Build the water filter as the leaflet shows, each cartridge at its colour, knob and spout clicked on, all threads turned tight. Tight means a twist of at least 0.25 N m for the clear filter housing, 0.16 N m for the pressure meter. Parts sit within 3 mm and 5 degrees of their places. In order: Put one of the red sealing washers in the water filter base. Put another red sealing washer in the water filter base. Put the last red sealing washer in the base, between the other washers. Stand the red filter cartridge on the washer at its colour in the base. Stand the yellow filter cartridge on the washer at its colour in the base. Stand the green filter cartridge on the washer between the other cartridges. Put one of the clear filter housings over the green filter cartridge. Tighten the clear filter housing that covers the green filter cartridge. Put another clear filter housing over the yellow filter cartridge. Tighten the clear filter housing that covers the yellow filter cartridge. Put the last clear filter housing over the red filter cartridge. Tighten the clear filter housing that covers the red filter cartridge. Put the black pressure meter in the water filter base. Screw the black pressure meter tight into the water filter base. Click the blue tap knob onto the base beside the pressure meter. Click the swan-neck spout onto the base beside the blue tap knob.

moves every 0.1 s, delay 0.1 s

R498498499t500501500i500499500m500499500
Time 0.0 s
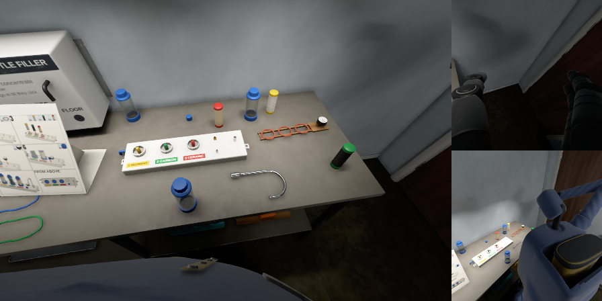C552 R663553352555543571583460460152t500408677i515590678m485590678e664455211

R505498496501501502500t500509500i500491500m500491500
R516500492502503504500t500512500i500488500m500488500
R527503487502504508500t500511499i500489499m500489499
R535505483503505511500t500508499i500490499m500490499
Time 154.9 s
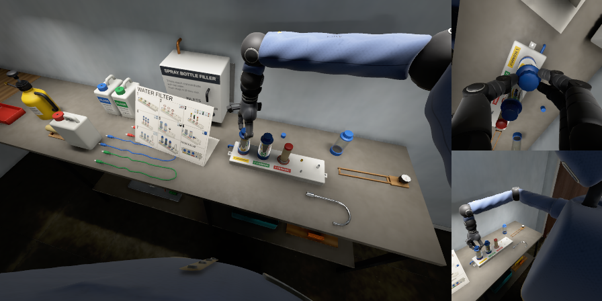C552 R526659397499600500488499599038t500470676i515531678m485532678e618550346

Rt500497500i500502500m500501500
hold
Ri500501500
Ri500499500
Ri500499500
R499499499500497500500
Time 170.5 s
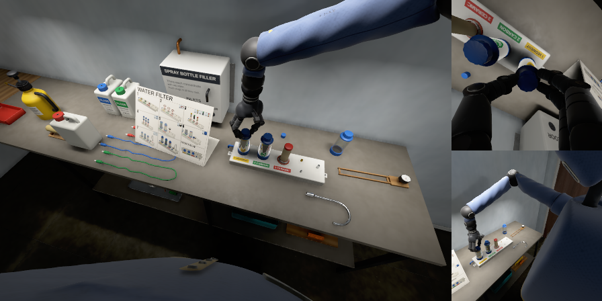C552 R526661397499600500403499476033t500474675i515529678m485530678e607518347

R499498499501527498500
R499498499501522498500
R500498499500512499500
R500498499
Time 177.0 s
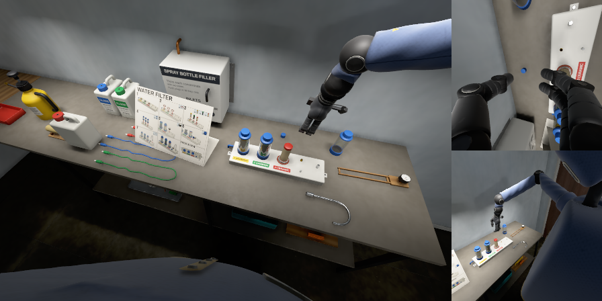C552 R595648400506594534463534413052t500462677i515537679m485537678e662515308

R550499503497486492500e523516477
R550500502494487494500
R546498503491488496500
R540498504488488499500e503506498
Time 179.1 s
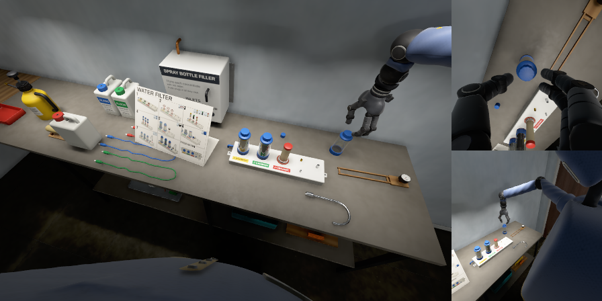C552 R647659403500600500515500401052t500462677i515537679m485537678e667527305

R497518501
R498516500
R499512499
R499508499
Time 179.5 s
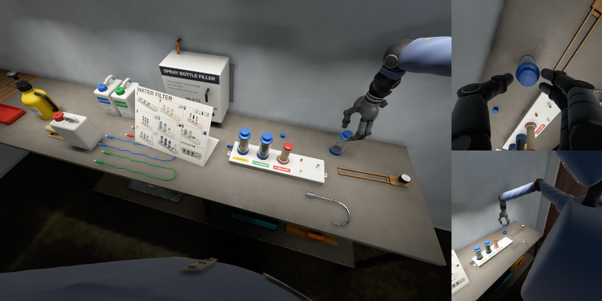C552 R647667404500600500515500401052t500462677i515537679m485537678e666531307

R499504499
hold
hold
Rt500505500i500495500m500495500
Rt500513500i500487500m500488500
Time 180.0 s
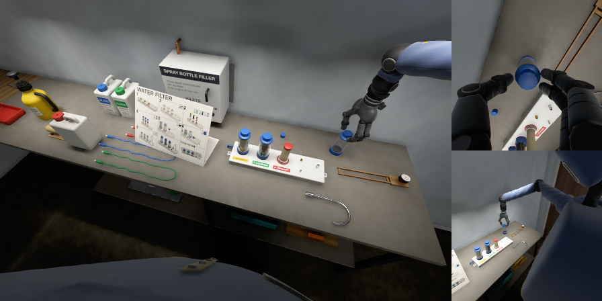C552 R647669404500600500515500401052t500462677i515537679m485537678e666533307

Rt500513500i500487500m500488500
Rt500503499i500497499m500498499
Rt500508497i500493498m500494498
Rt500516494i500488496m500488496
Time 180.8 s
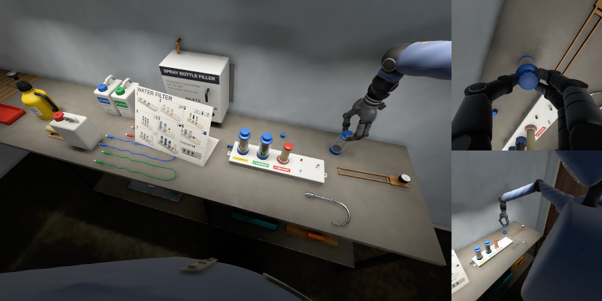C552 R647669404500600500515500401029t500475676i515526678m485526678e666533307

hold
R496485498500497500500m500485495e498492501
R492472497500494500500e498483499
R485470496500489500500e499486498
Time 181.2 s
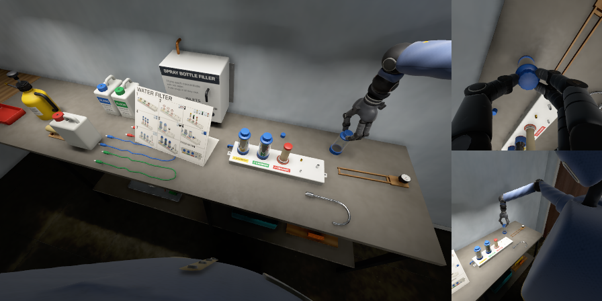C552 R646667403500600500517500401028t500475676i515526678m485526678e666531307

R479477493500484500500e502498497
R478482493500482500500e501500499
R478485494500482500500
R476486494499482500500
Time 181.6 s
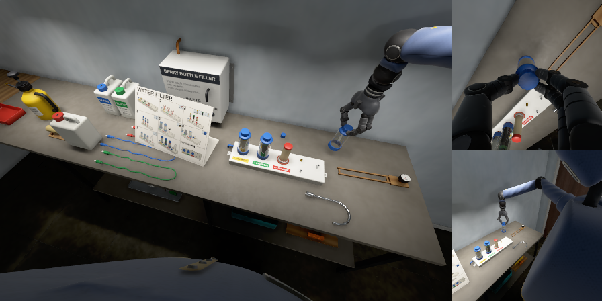C552 R640658402500600501534501406028t500475676i515526678m485526678e668526305

R476486493499482500500
R477485494500482500500
R477485494500482500500
R477486493500482500500
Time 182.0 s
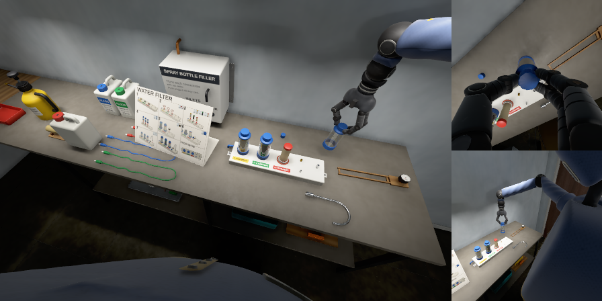C552 R629652399500600500561500421028t500475676i515526678m485526678e666521305

R477486493500482500500
R477486493499482500500
R477486493499482500500
R477486494500482500500
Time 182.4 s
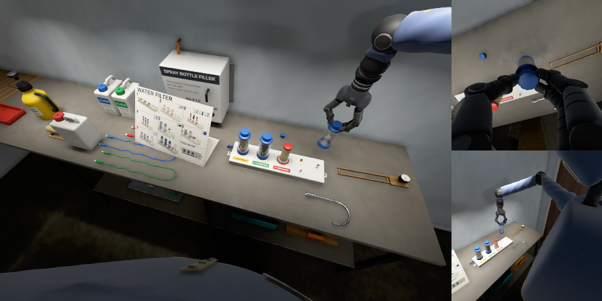C552 R620646396500600500581500441028t500475676i515526678m485526678e664516306

R477486494500482500500e492488504
R477486493500482500500e491487504
R477485493500482500500
R478486493499482500500
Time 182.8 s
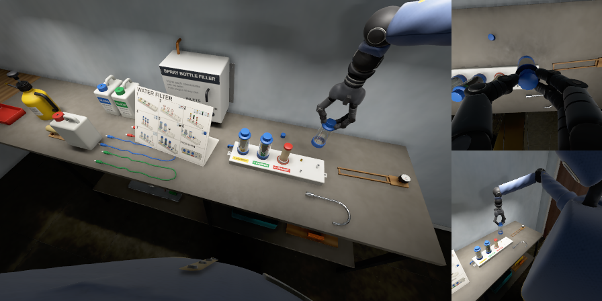C552 R611641394500600500593500462028t500475676i515526678m485526678e660509307

R477486494499481500500
R477486494500482501500
R477486493500482501500
R478486493500482500500
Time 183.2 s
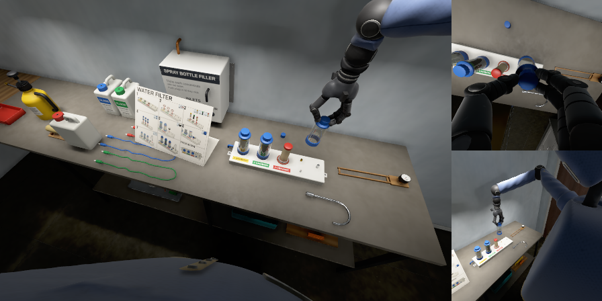C552 R601635391500600500600500493028t500475676i515526678m485526678e657504308

R477486494500482500500
R477486494499482500500
R476486493499482500500e488487505
R476486493500482500500e488486504
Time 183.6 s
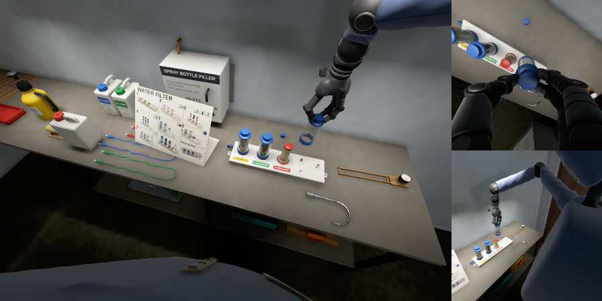C552 R593630389500600500598500518028t500475676i515526678m485526678e653499310

R477486493500482500500
R477486493500482500500
R478487494500482500500
R478492493500482500500
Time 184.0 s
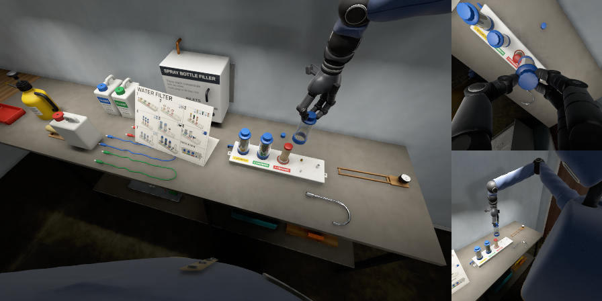C552 R582624386500600500588500547028t500475676i515526678m485526678e648492311

R478499493500483500500
R483511496499488500500t500517494m500484494
R490520498499493500500
R496515499
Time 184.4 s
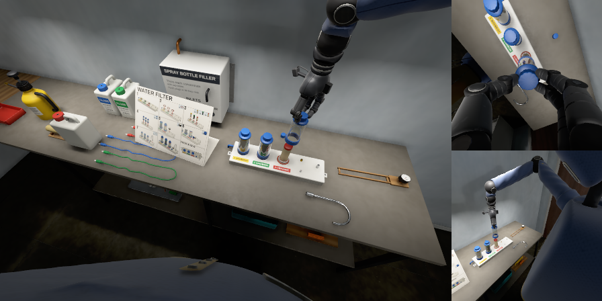C552 R574625384500600500574500567028t500475676i515526678m485526678e644491315

R499504499
hold
hold
hold
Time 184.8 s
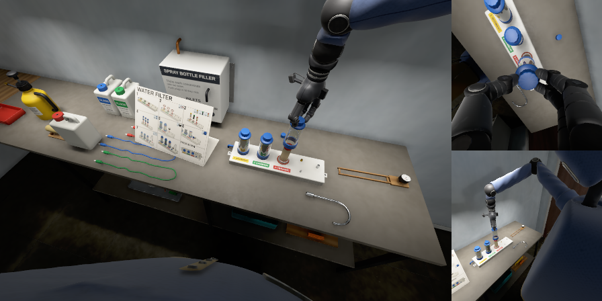C552 R573629383500600499573500569028t500475676i515525678m485526677e643493316

hold
hold
hold
hold
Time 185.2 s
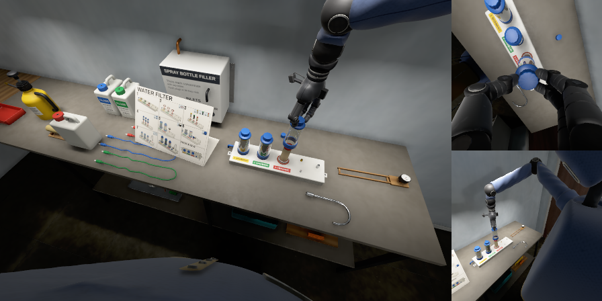C552 R573629384500600500573500569028t500475676i515525678m485526677e643493316

hold
hold
R498507498502500499500
R497515497504500498500
R497521497e500512507
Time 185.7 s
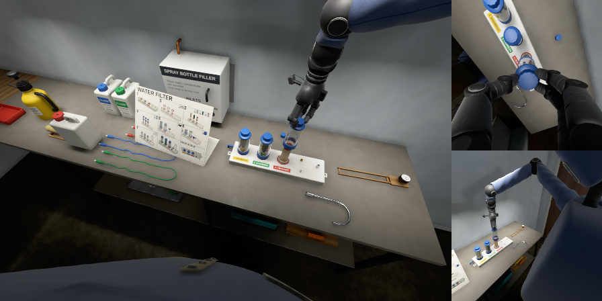C552 R573631383501600501573498569028t500475676i515525678m485526677e643494316

R498525499e499515509
R499532500e499523512
R499537500e500526512
R499537499
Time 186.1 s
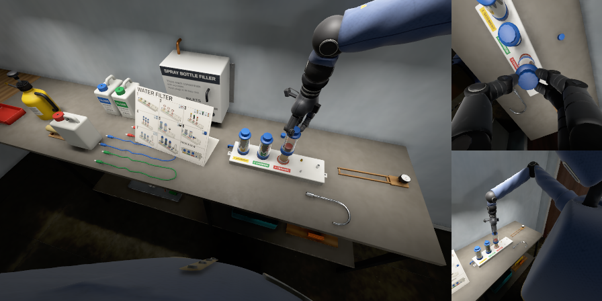C552 R573642383502600503573497569028t500475676i515525678m485526677e643500320

R499531499
R498517499
hold
hold
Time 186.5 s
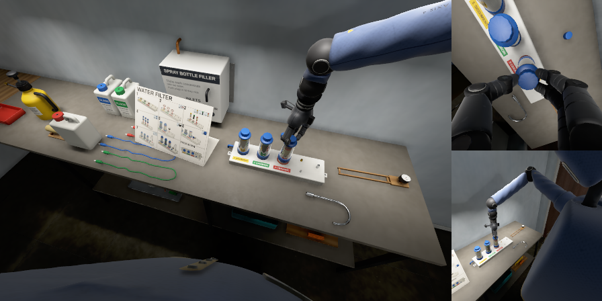C552 R572656383502600503573497569028t500475676i515525678m485526677e642509324

hold
hold
hold
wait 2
R499498499
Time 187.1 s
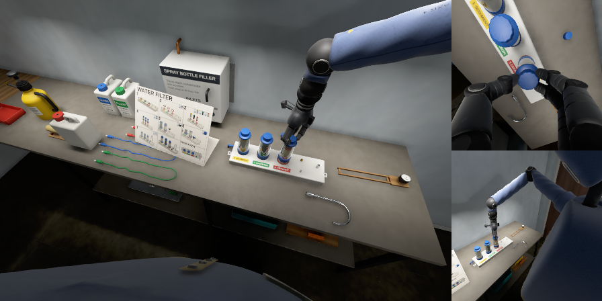C552 R573655383502600503573497569028t500475676i515525678m485526677e642509324

hold
R499501499
R499504499
R498505500
R498504500
R499502499498500501500
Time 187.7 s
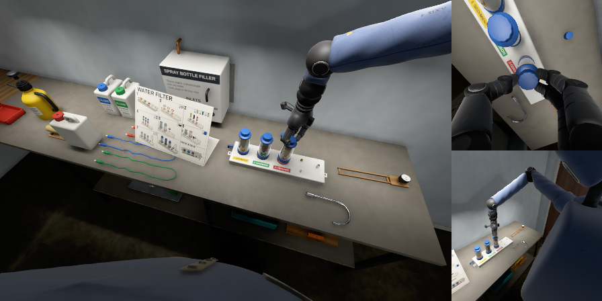C552 R572657383502600503573497568028t500475676i515525678m485526677e642510325

R499502499497502502500
R499503499498518501500
R498503499499537501500
R498503499499546501500e508519500
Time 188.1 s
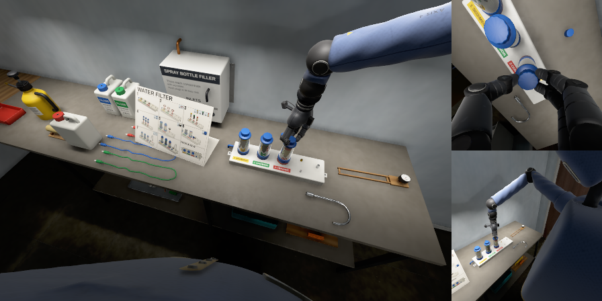C552 R573657384500600501576499565028t500474676i515525678m485526677e643512325

R499503499499548501500
R499503499499549501500
R499503499500549501500e508520499
R499503499500549501500
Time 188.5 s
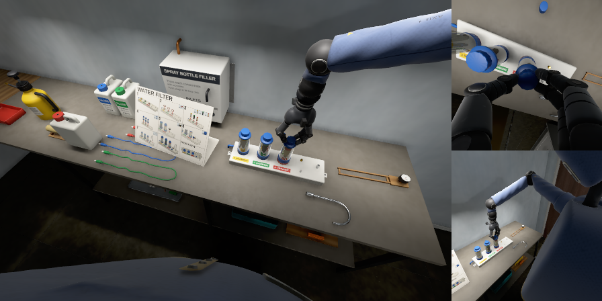C552 R573658384501600500600499494028t500474676i515525678m485525677e646518324

R499503499500548502500
R499503499500548502500e509519497
R500503499500548501500
R499503499500549501500
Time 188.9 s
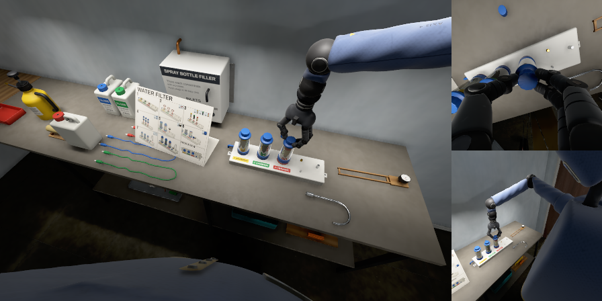C552 R573658384501600500570500429029t500474676i515525677m485525677e649524324

R499503498501549501500e509519496
R500503498501548501500
R500503498501549501500
R500503498501549500500e508518496
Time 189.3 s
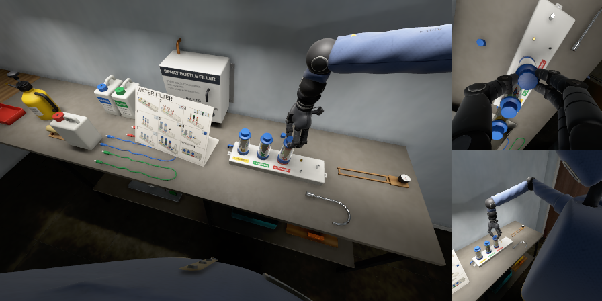C552 R573658384500600500505500400029t500474676i515525677m485525677e651530323

R500503498501549500500
R499503498501548500500e507514496
R500503497501548500500
R500503497501549500500
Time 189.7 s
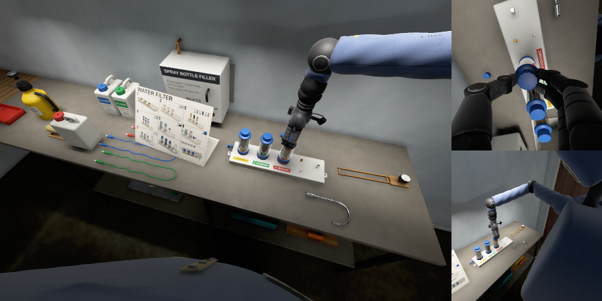C552 R574658384500600499437499422029t500474676i515525677m485525677e654536322

R499504497501549500500e505515497
R499503497500549499500e503512499
R499503497500549499500
R499503497500548499500
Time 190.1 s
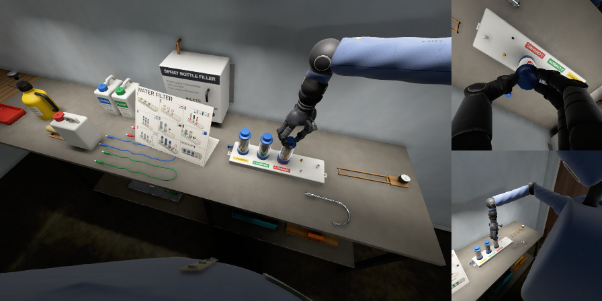C552 R574658384499600500401499485029t500474676i515525677m485525677e655541321

R499503496500548499500e503514498
R498503497500548499500e500511500
R498503497500549499500
R498503497500548499500
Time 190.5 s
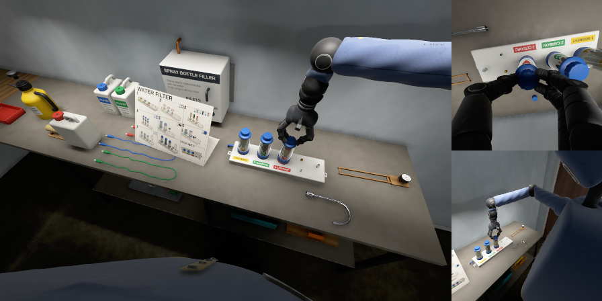C552 R573657384499600500416499554028t500474676i515525677m485525677e657545320

R498503497500546499500e500508501
R498503497499545499500
R498503497499546499500
R498504497499545500500t500514495i500489497m500488496
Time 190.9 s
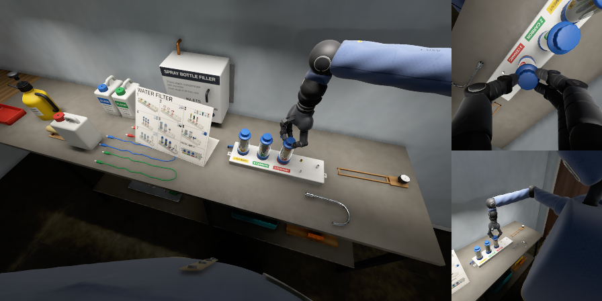C552 R573659383499600501463499593028t500474676i515525677m485525677e657549320

R498504498499530500500t500505499i500496499m500495499
R498503497499512499500t500499500i500501500m500501500
Rt500498500i500502500m500502500
R499503498t500497500i500503500m500503500e497483503
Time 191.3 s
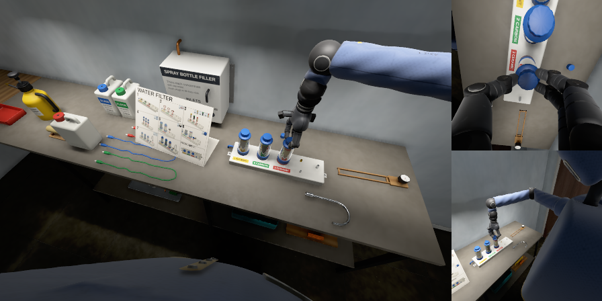C552 R573659383500600501515499599030t500473676i515526677m485527677e657553320

Rt500496500i500504500m500503500e499482503
Rt500495500i500506501m500505501
Rt500496500i500507502m500505501
Ri500506502m500505501
